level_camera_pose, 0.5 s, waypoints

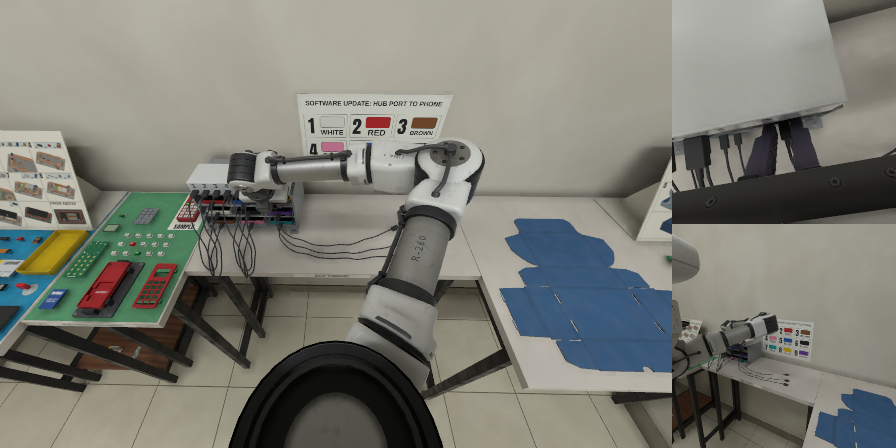R -176 490 508, 1 87 50, 100 0 -1, 16. Base. Head 0 49. Camera 615, 0 75 66, 100 0 0
R456623377501587550600500499016 B500500500 E500500

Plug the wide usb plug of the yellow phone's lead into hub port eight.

R456619374500586550600501499020 E499500
